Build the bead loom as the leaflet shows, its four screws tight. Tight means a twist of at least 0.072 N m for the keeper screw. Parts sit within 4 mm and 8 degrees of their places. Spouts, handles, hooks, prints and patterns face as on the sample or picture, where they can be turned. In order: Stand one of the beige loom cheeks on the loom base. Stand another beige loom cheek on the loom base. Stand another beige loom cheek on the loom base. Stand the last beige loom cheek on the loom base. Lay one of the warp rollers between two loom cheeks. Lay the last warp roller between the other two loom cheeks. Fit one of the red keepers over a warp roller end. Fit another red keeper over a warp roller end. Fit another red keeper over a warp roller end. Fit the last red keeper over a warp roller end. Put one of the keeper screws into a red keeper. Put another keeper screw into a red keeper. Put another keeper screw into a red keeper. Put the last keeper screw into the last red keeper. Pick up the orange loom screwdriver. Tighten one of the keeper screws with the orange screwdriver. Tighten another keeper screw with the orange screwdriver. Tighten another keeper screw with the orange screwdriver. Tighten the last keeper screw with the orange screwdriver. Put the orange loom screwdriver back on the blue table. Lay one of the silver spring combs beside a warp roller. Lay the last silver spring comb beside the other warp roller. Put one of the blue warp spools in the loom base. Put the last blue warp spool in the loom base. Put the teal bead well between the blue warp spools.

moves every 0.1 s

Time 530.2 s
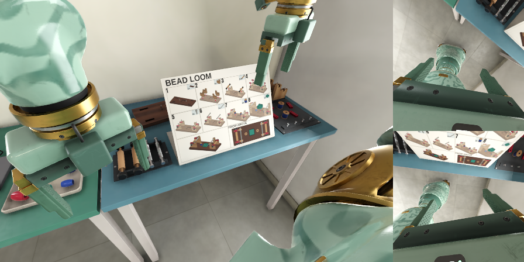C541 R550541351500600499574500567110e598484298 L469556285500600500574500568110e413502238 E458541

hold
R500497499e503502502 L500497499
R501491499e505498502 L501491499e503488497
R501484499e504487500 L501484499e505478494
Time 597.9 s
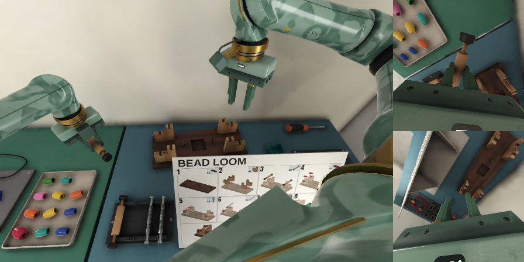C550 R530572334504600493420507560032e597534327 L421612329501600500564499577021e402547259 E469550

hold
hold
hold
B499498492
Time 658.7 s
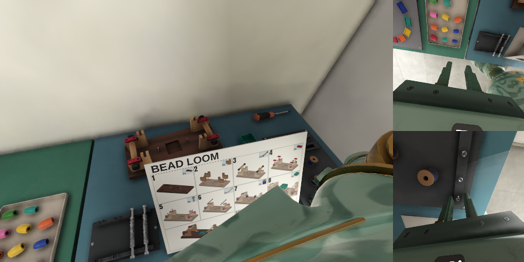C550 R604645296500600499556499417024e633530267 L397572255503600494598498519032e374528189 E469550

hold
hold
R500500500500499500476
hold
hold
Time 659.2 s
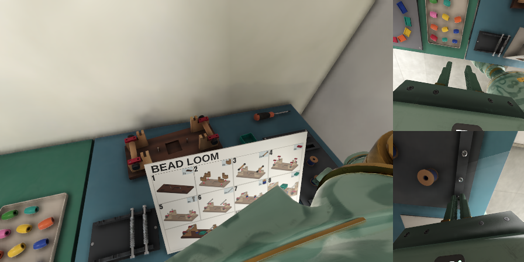C550 R604645296500600499557499418008e633530267 L397573255503600494598498519032e374528189 E469550

hold
R500498499
R500488500
R499475504
R497461517500496500500e498476492
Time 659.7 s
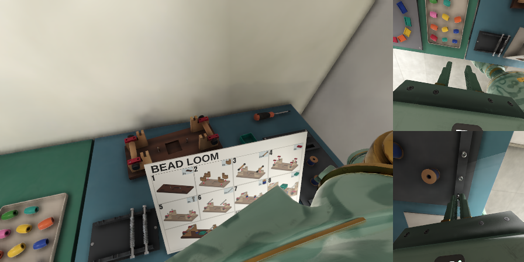C550 R604640297500600499557499418008e632526265 L397572255503600494598498519032e374528189 E469550

R495453531500491500500e497475499
R491452545500484500500e497481510
R487456554500478500500e497491521
R483460559500473500500e497501529
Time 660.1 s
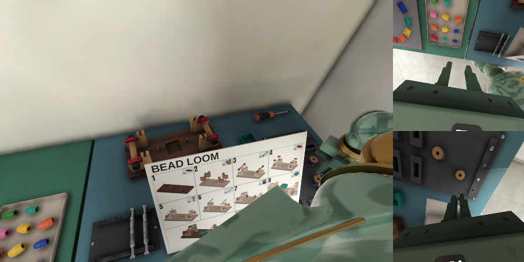C550 R600621313500600499573499432008e631518269 L397573255503600494598498519032e374528189 E469550

R479463560500471500500e497508534
R472466558500469500500e495513540
R464469555501467500500e491517546
R453473547501465500500e487520549
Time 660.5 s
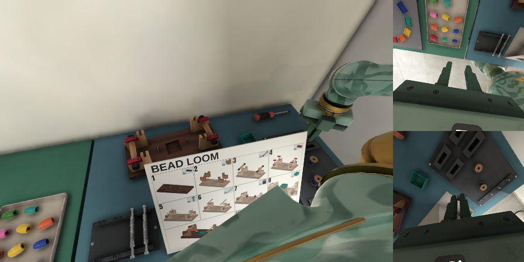C550 R589607337501600499595499469008e629523284 L397572255503600494598498519032e374528189 E469550

R444476538501464500500e482522551
R436482525500463500500
R430487513500462500500
R428492503500462500500
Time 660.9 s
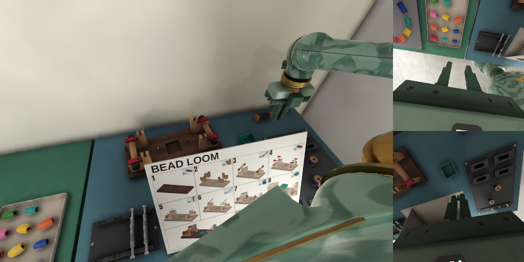C550 R563599348501600499597499523008e620533305 L397573255503600494598498519032e374528189 E469550

R428495497501462500500
R428497493501462500500
R428498490500462500500e452518542
R429500488500463501500
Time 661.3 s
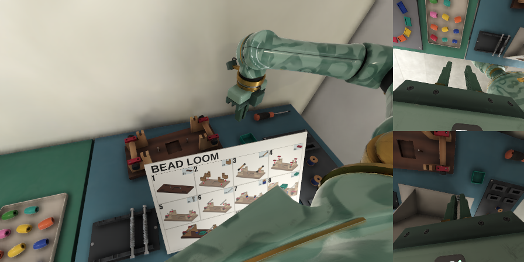C550 R537597347502600501575498566008e602542324 L397573255503600494598498519032e374528189 E469550

R429501486500463501500
R429503484500464500500
R429503484500465500500
R429505484500467501500
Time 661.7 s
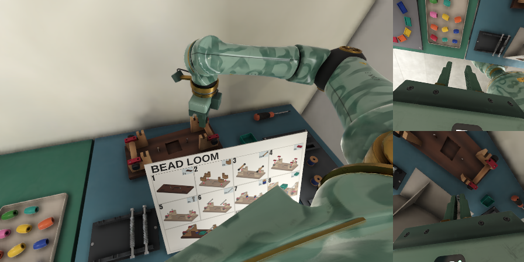C550 R508598341502600501532498595008e575548336 L397572255503600494598498519032e374528189 E469550

R430508483500469501500
R431511482501471501500e432519501
R432514482501472501500e433522493
R433520483500475501500
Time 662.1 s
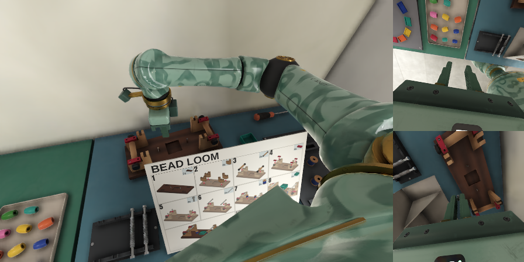C550 R475602333502600502482498598008e547555337 L397572255503600494598498519032e374528189 E469550

R437526484500479501500
R449533486500487501500
R463536490
R480531495
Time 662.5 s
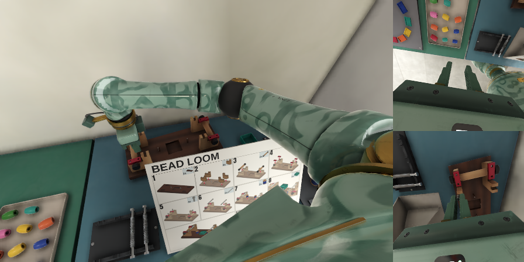C550 R453614327501600502462499592008e525563328 L397573255503600494598498519032e374528189 E469550

R492523498
R499513500
hold
hold
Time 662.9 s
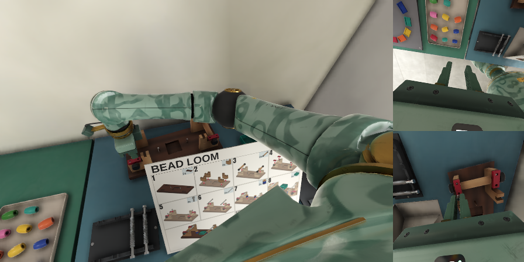C550 R451621326500600502462498593008e523567325 L397573255503600494598498519032e374528189 E469550

hold
hold
R501502501
R501505501
R501506501
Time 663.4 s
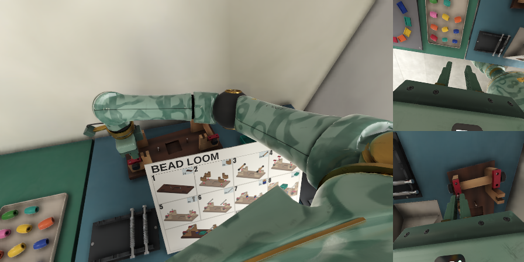C550 R451622326501600502462498593008e524567325 L397573255503600494598498519032e374528189 E469550

R500505501
R500505501
R500505501
R501505500
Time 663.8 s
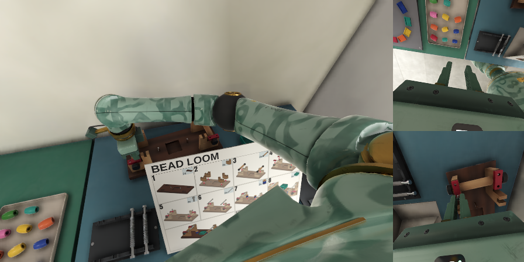C550 R451624327501600502462498593008e524568325 L397573255503600494598498519032e374528189 E469550

R501505500
R501506499
R500506499
R500506499
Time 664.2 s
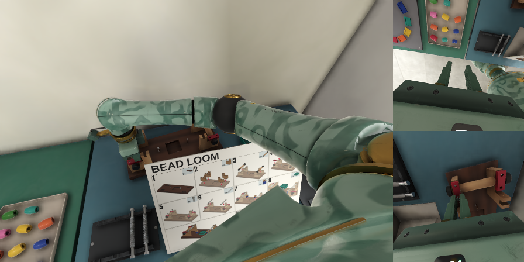C550 R451627327500600502462498593008e524570324 L397573255503600494598498519032e374528189 E469550

R500505500
R500503500
R500501500
hold
hold
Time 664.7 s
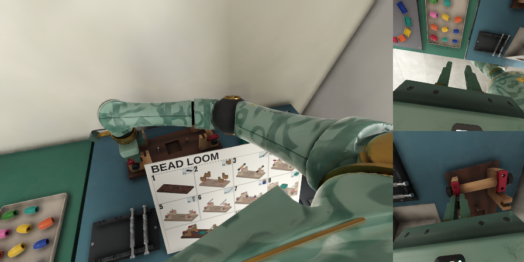C550 R451628327500600502462498593008e523570324 L397573255503600494598498519032e374528189 E469550

R500500499500501500516
hold
hold
hold
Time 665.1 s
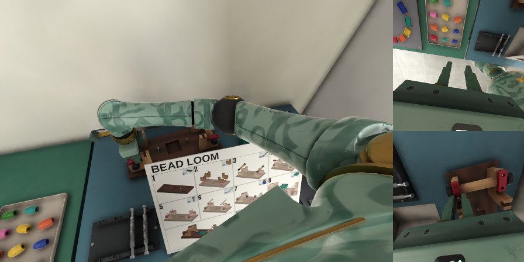C550 R451628327500600502463498593024e523570324 L397573255503600494598498519032e374528189 E469550

hold
R501500500
R501495500
R502484501
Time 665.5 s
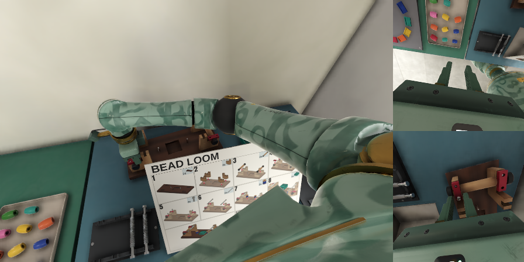C550 R451627327500600502463498593024e524570324 L397573255503600494598498519032e374528189 E469550

R509472504
R525462510
R542460516
R556465520e554484522
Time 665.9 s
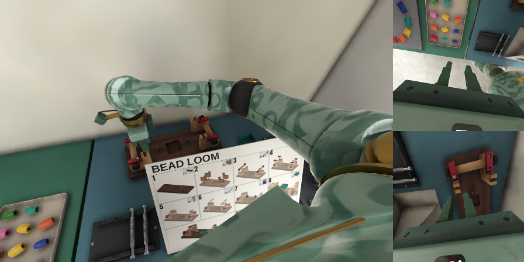C550 R463612331500600503463498593024e533563331 L397573255503600494598498519032e374528189 E469550

R564472521
R568478521
R569482521500502499500
R571486519499508499500
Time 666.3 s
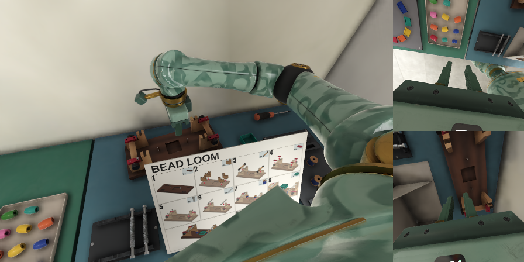C550 R491603340500600503465498594024e559557336 L397572255503600494598498519032e374528189 E469550

R572489516499516499500
R574492514499525499500
R574494510499533500500
R574496507499539500500
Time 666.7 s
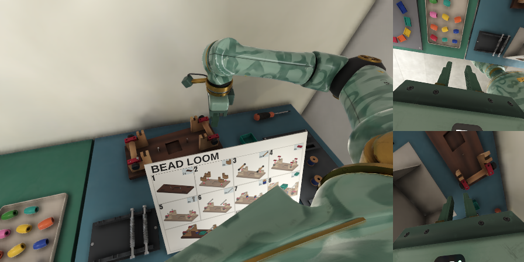C550 R520600346500600501503499600024e588550331 L397572254503600494598498519032e374528189 E469550

R575499503499543499500
R575502499499545499500
R574505494499547499500
R573508489499549500500
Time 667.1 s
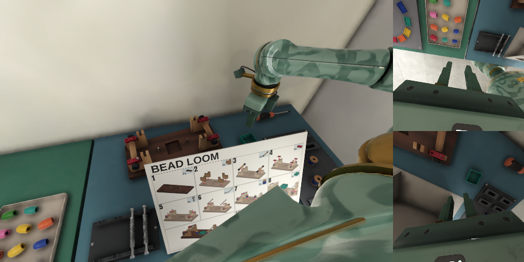C550 R551602345501600500564500577024e612539315 L397572254503600494598498519032e374528189 E469550

R571511485500550500500
R569513481500550500500
R567516478499549500500
R566518475499548500500
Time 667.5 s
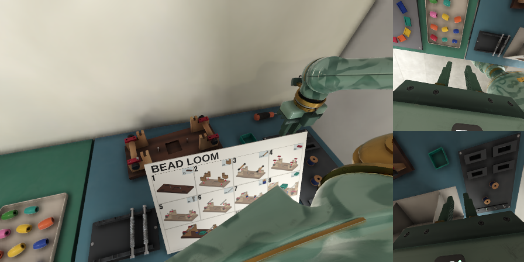C550 R579608337500600499599500515024e625524294 L397572255503600494598498519032e374528189 E469550

R564520472500548500500
R562522469500546500500e506478464
R561524467500544500500e505485467
R559525466500541500500e503490474
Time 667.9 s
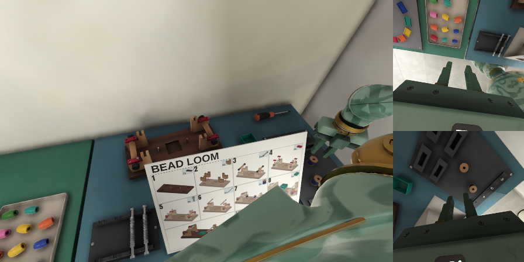C550 R605618324499600499587500451024e629514278 L397573255503600495598498519032e374528189 E469550

R557527465500538500500e502494480
R555529465500533500500e502501485
R552530466500526500500e503507489
R545530469500514500500e504512492
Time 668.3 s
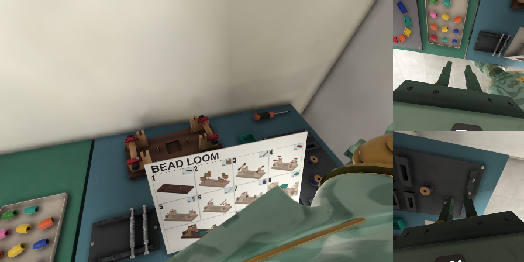C550 R628631310499600500558500418024e630514271 L397572255503600494598498519032e374528189 E469550

R535527475500505499500e504515496
R522522484
R510515492
R503507497
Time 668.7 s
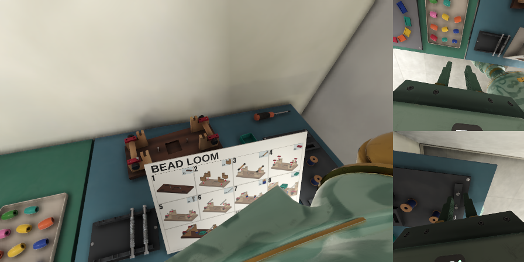C550 R636639304499600500556500417024e631519271 L397572255503600494598498519032e374528189 E469550

hold
hold
R500499500
R500501500
R500505501499500500500
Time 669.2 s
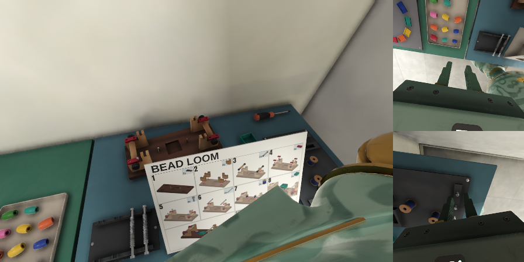C550 R636640304499600499556500417024e631520271 L397572255503600494598498519032e374528189 E469550

R500510501
R500512501
R500511501
R499507500
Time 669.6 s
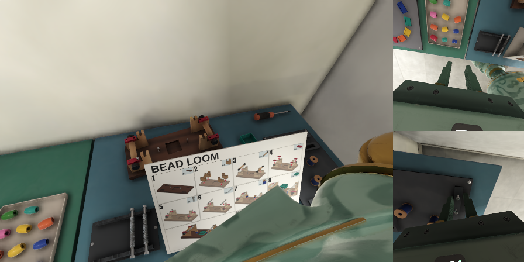C550 R636644304499600499556499417024e631523275 L397572255503600494598498519032e374528189 E469550

R500504500
hold
hold
hold
R500499499500499500476
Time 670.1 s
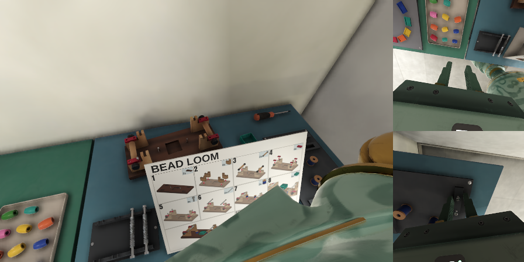C550 R636645304499600499556499417024e631523276 L397572255503600494598498519032e374528189 E469550

hold
R500500500500500500500
hold
R499496501
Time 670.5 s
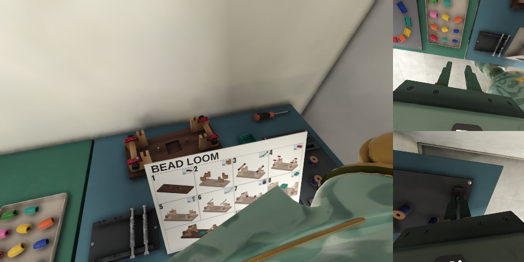C550 R636645304499600499557499418008e631523276 L397572255503600494598498519032e374528189 E469550

R498487502
R490479507500497500500
R474476519500488500500e498487498
R459477530500475500500e498493505
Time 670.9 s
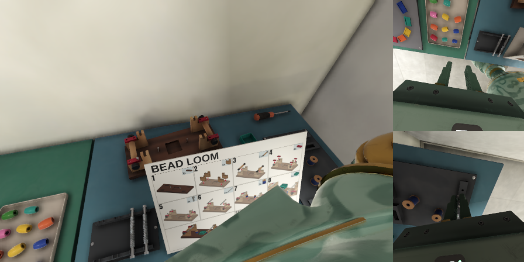C550 R631638308500600499562499422008e630519274 L397572255503600494598498519032e374528189 E469550

R450480538500461500500e498500513
R446483539499450500500e497505521
R447485538499445500500e497510523
R450487535500444501500e496513524
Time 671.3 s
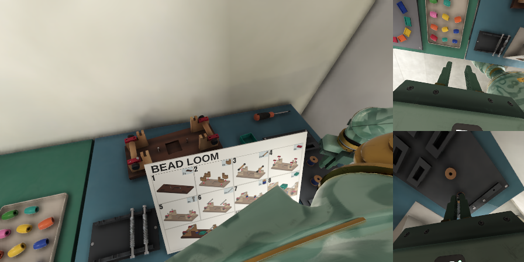C550 R612631321501600498594499467008e629520281 L397573255503600494598498519032e374528189 E469550

R452488534500445501500e496515524
R453489532500445500500
R453489532501444500500
R453491531501444500500
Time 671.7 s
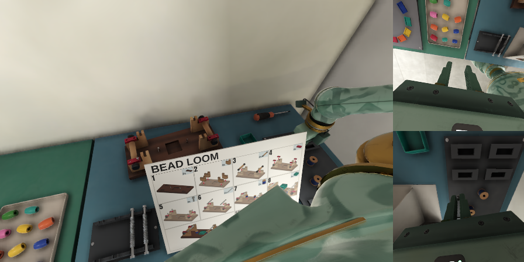C550 R590625337501600499584500555008e626527293 L397573255503600494598498519032e374528189 E469550

R451491531500444500500
R449490531500444500500
R446490532501444500500
R442490533501446501500
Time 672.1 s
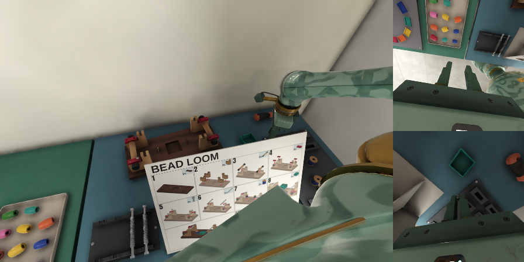C550 R571622348501600500527500596008e618536308 L397573255503600494598498519032e374528189 E469550

R438491533501451501500
R435491532501462500500e456520542
R434492530501479500500e451516540
R433493527e446513537
